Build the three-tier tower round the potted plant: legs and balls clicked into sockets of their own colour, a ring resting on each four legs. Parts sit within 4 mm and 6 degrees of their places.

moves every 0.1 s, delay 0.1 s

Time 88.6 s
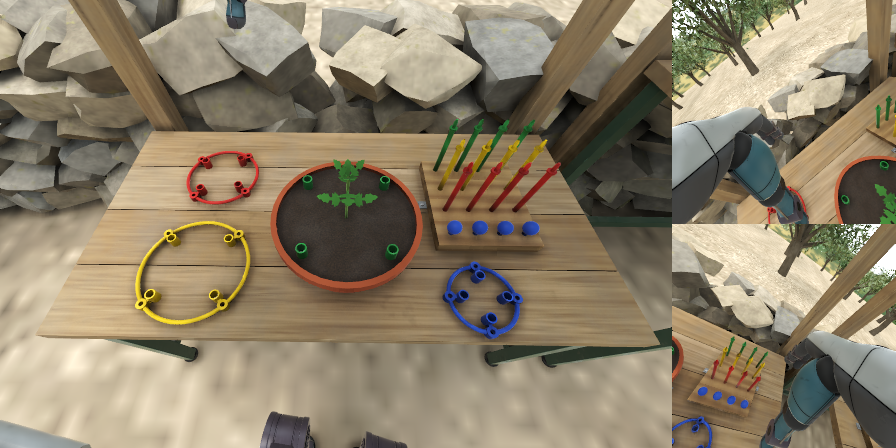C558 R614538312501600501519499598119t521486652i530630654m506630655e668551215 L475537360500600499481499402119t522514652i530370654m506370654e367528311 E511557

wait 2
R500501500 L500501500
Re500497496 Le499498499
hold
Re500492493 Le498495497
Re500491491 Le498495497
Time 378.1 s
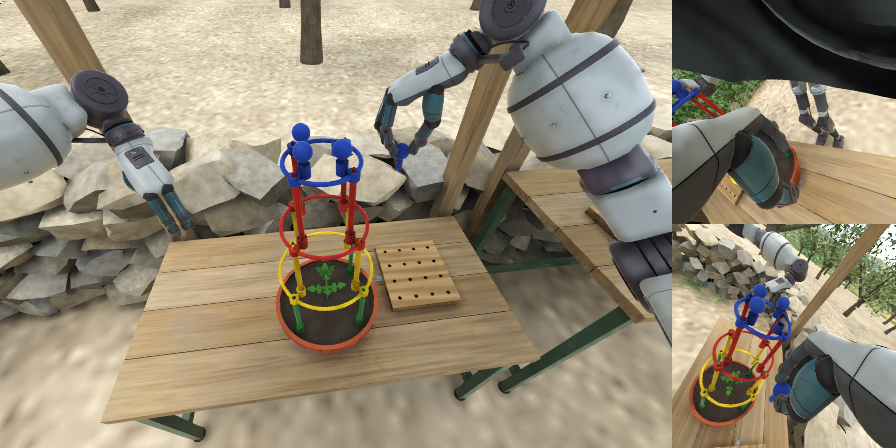C546 R535570376499600500403499525019t521538653i534576654m509579654e622582308 L409611355501600497423502563056t522481653i533404654m509404654e343554279 E503546

R471452497
R465456494m499484493
R458466490
R455476487
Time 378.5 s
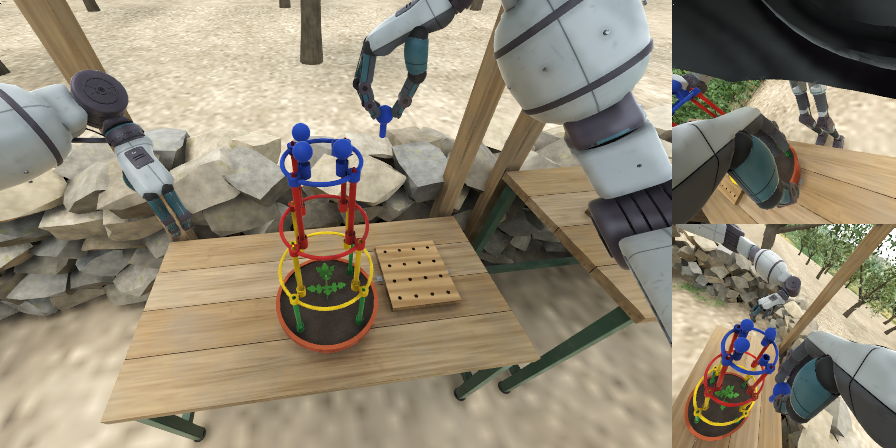C546 R521552373500600500403500525019t521538653i534576654m509579654e612571319 L409611355501600497423502563056t522481653i533404654m509404654e343554279 E503546

R455489485
R459497486
R470503489
R482503493
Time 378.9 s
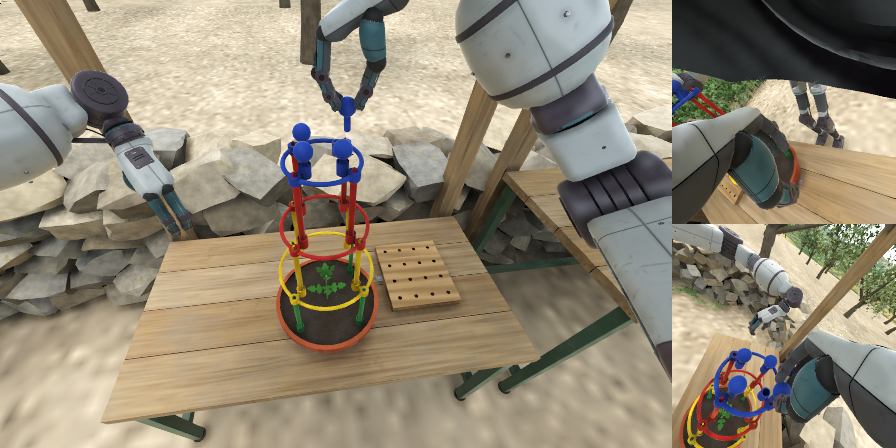C546 R504549368501600500403501525019t521538653i534576654m509579654e603569324 L409611355501600497423502563056t522481653i533404654m509404654e343554279 E503546

R493502497
R498501499
hold
hold
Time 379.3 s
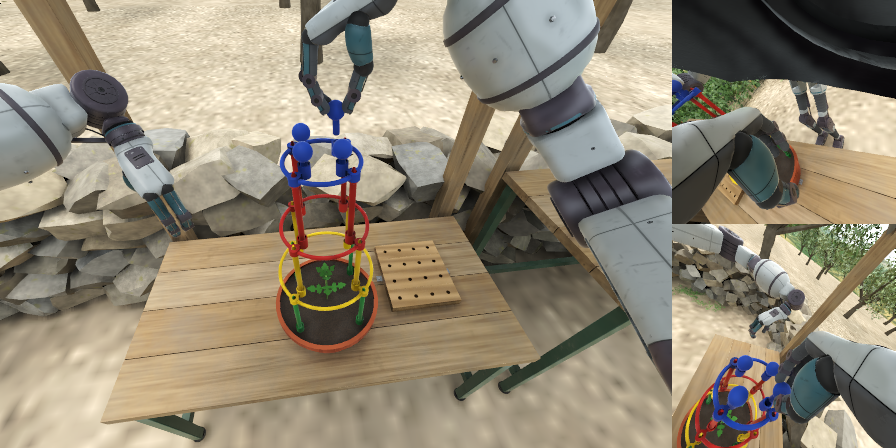C546 R502550367500600500403500525019t521538653i534576654m509579654e601570324 L409611355501600497423502563056t522481653i533404654m509404654e343554279 E503546

hold
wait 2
R501503499
R502507498
R502509499
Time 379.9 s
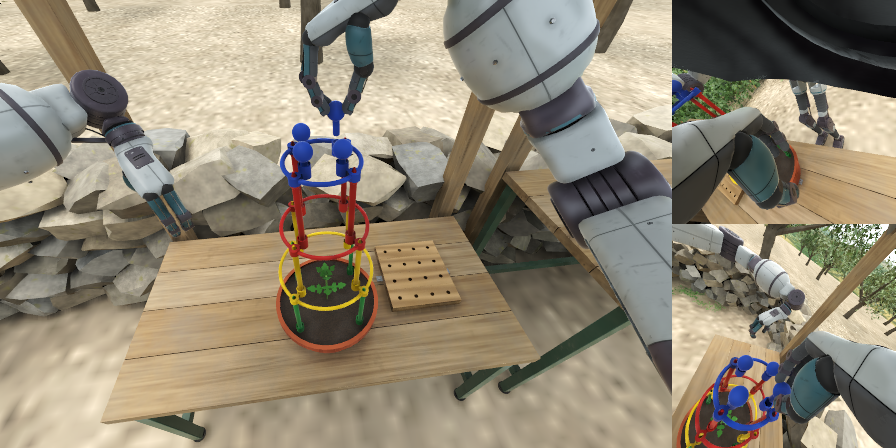C546 R502551367500600500403500525019t521538653i534576654m509579654e602571324 L409611355501600497423502563056t522481653i533404654m509404654e343554279 E503546

R501508500
R500508500
R500509500
R500508500
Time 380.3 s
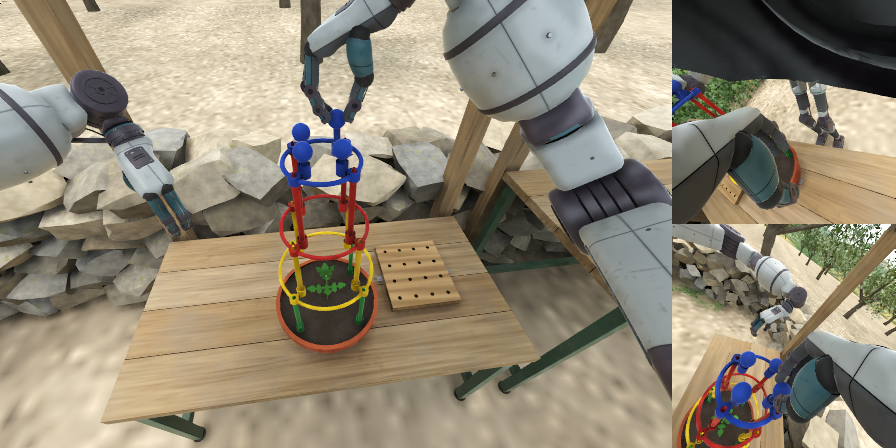C546 R503555367500600500403500525019t521538653i534576654m509579654e603573323 L409611355501600497423502563056t522481653i533404654m509404654e343554279 E503546

R500506500
R500504500
hold
hold
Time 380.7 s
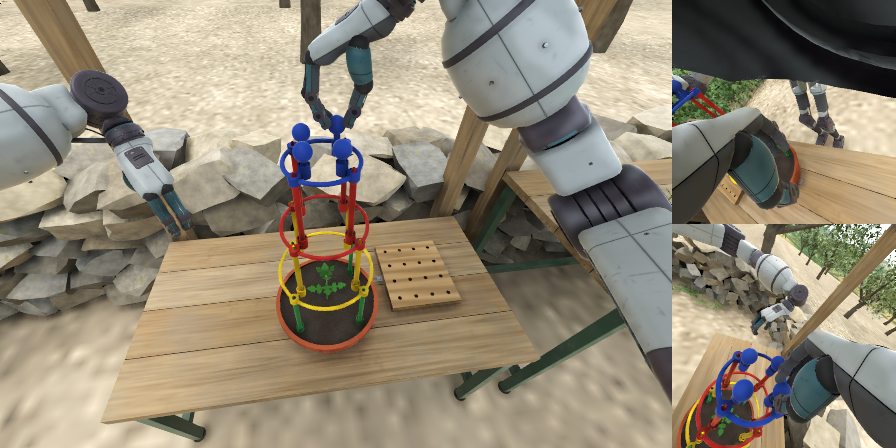C546 R503556367500600500403500525019t521538653i534576654m509579654e603574322 L409611355501600497423502563056t522481653i533404654m509404654e343554279 E503546

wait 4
R501504500
R501508500i497487496m499483492
R501512500
R500513499
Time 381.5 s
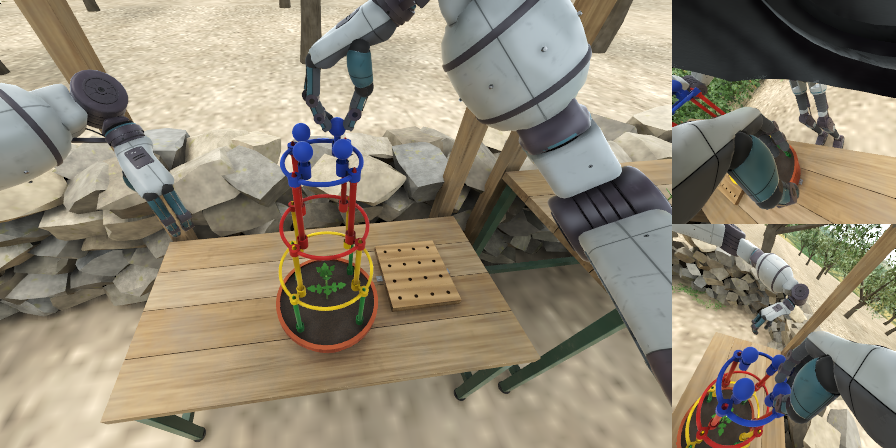C546 R503558367500600500403500525019t521538653i534576654m509579654e604576321 L409611355501600497423502563056t522481653i533404654m509404654e343554279 E503546

R500514499
R500517500i497486495m499485494
R500518501
hold
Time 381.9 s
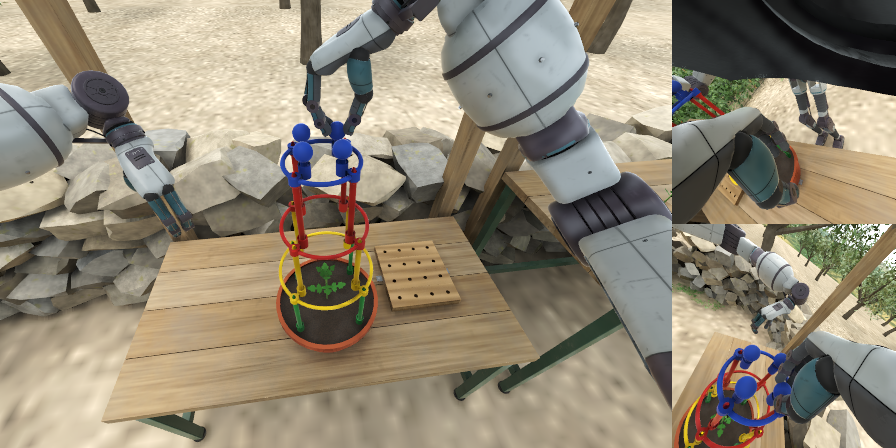C546 R503560367499600501403499525019t521538653i534576654m509579654e604577322 L409611355501600497423502563056t522481653i533404654m509404654e343554280 E503546

hold
hold
R500512502
R500507502
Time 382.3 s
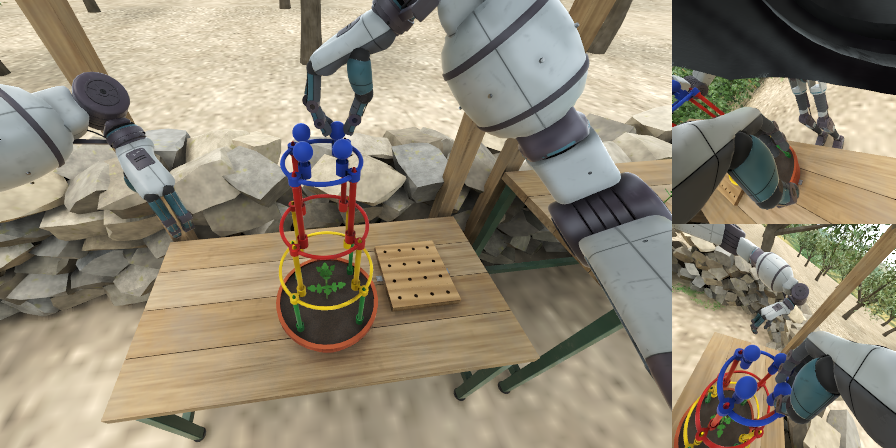C546 R503560367499600501403499525019t520538653i534576654m509579654e604577322 L409611355501600497423502563056t522481653i533404654m509404654e343554280 E503546

R500503501
R500499501t503523493i498489497m499489496
R500498500t501508498i499496499m500496499
Rt500499500i500501500m500500499
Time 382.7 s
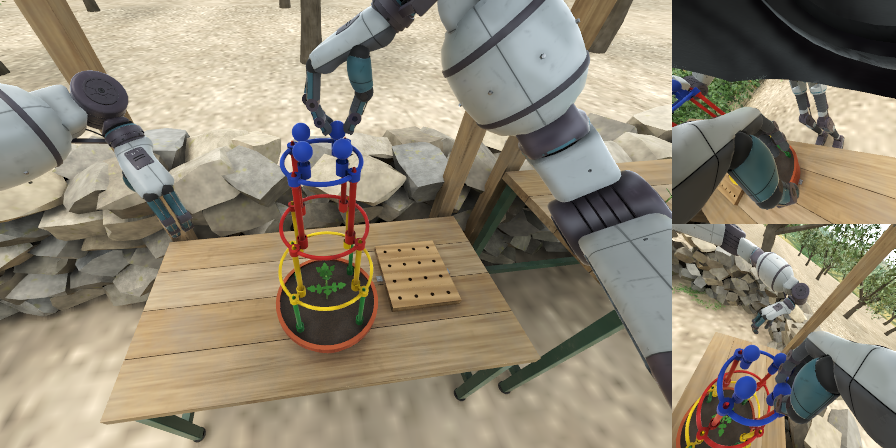C546 R503559367500600500403500525019t521538653i534576654m508579654e604576321 L409611355501600497423502563056t522481653i533404654m509404654e343554279 E503546

Rm500501500
Ri500501500m500501500
Rt500500499i500501500m500501500
Rt500497500i500503500m500503500
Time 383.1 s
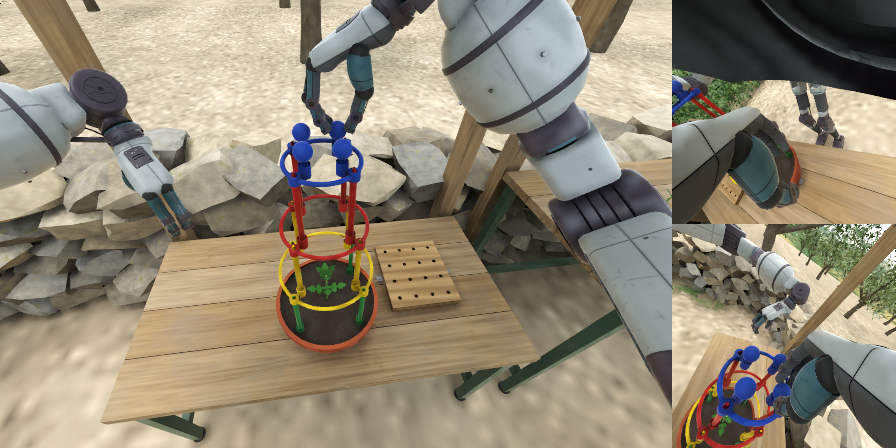C546 R503558367500600500403500525022t521536653i534577654m509580654e604576322 L409610355501600498423502563056t522481653i533404654m509404654e343554279 E503546

Rt500494500i500506500m500506500
Rt500495500i500506500m500505500
Rt501497500m500502500
R500500500
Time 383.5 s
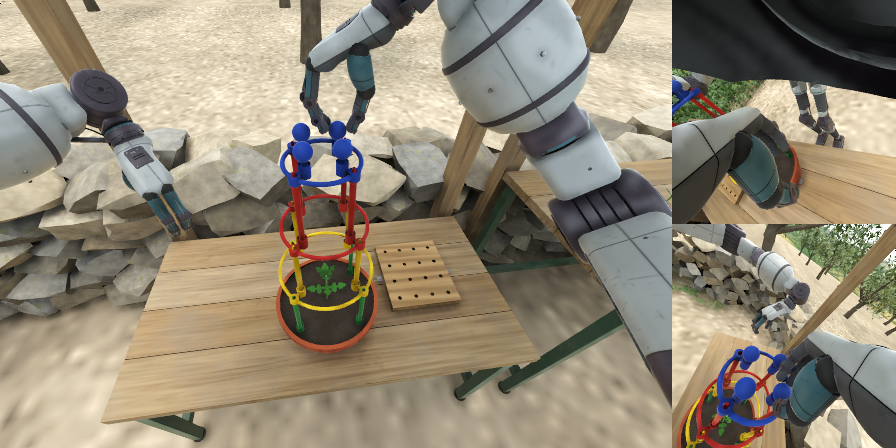C546 R503558367500600500403500525033t520531653i534583654m509586654e604576322 L409610355501600498423502563056t522481653i533404654m509404654e343554279 E503546

R500495501i500501500
R501487500
R506475499
R513467496
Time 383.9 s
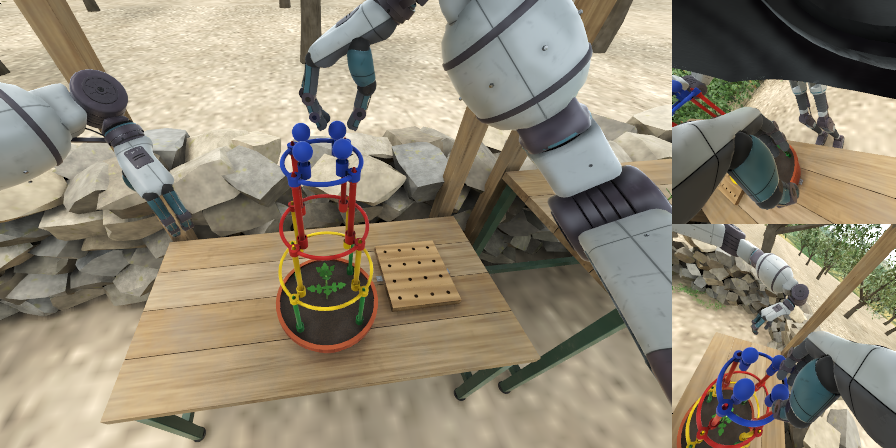C546 R503555366500600500403500525034t521531653i534584654m509585654e603572323 L409610355501600498423502563056t522481653i533404654m509404654e343554279 E503546

R526467492
R539475487
R550488485
R555498484e548496472
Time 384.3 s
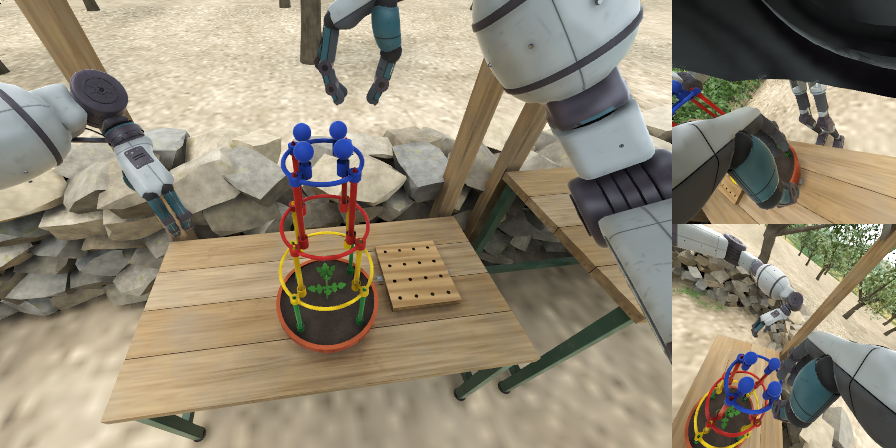C546 R515543363500600501403500525034t521531653i534585654m509585654e612568319 L409611355501600497423503563056t522481653i533404654m509404654e343554279 E503546

R556509483e556496464
R555515483e553502460
R553521483
R551523484
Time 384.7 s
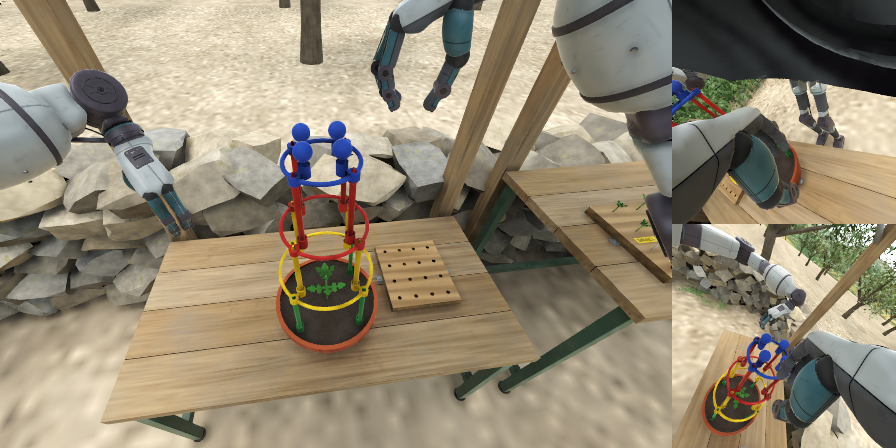C546 R537547356500600501403500525034t521531653i534585654m509585654e633569304 L409611355501600497423502563056t522481653i533404654m509404654e342554279 E503546

R546522485
R541520487
R529513490
R518509494
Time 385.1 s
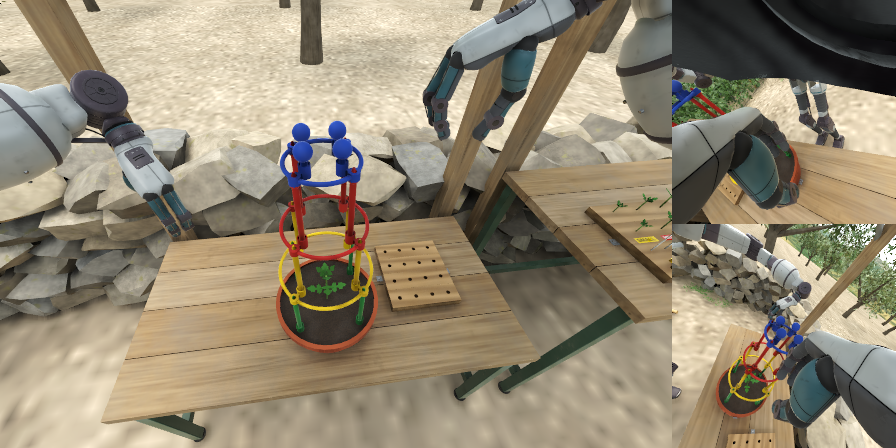C546 R556555350500600501403500525034t521531653i534585654m509585654e645574289 L409611355501600498423502563056t522481653i533404654m509404654e343554279 E503546

R507504498
R502502500
hold
hold
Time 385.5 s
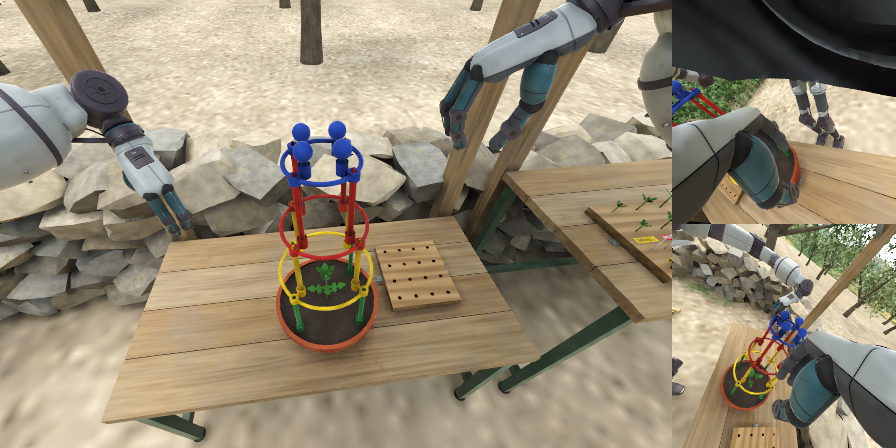C546 R559556348500600500403500525034t521531653i534585654m509585654e647574287 L409611355501600497423502563056t522481653i533404654m509404654e343554279 E503546

hold
hold
hold
hold
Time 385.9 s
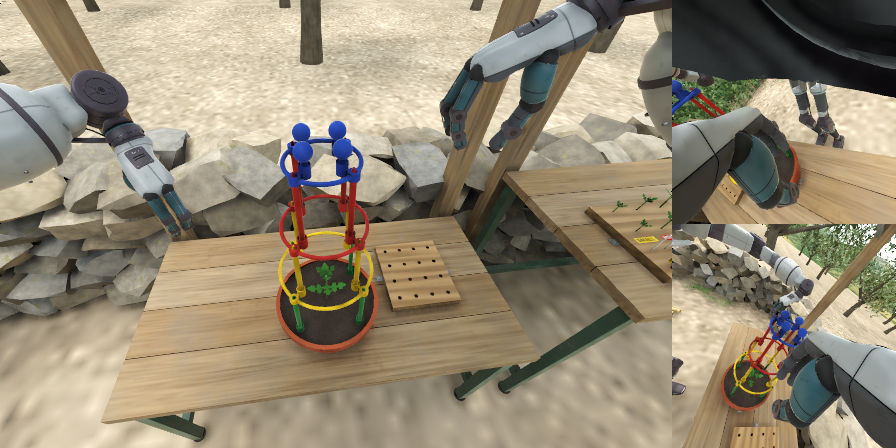C546 R559556349500600500403500525034t521531653i534585654m509585654e646574288 L409611355501600497423502563056t522481653i533404654m509404654e343554279 E503546

hold
hold
hold
hold
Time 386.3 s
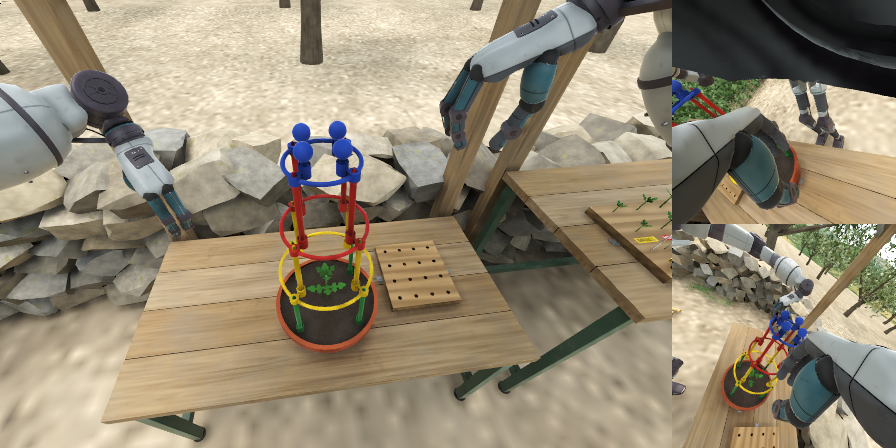C546 R559556349500600500403500525034t521531653i534585654m509585654e646574287 L409611355501600497423502563056t522481653i533404654m509404654e343554279 E503546

hold
hold
hold
hold
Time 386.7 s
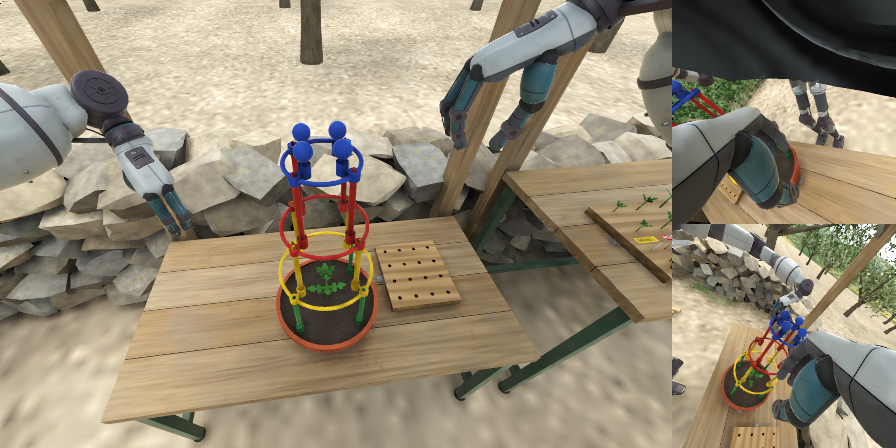C546 R559556349500600500403500525034t521531653i534585654m509585654e646574288 L409611355501600497423502563056t522481653i533404654m509404654e343554279 E503546

done
